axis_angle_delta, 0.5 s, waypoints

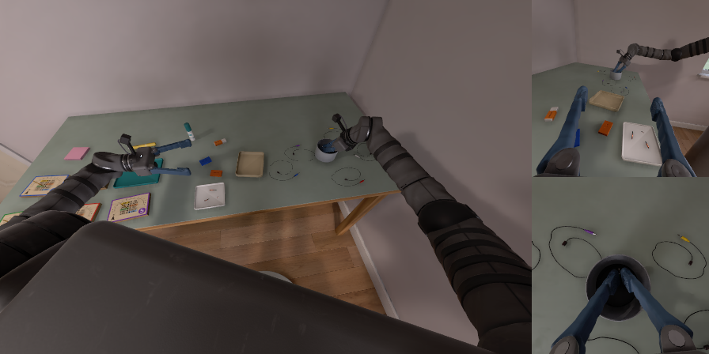R 737 -75 33, 38 38 -84, 86 -48 17, 4. L 417 415 159, 49 -87 -7, -87 -49 -2, 124. Camera 89 21 636, 55 17 -82, 29 -96 0

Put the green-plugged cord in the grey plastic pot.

right position: 0.0 0.0 0.0; gripper: 1.6
left position: 0.0 0.0 0.0
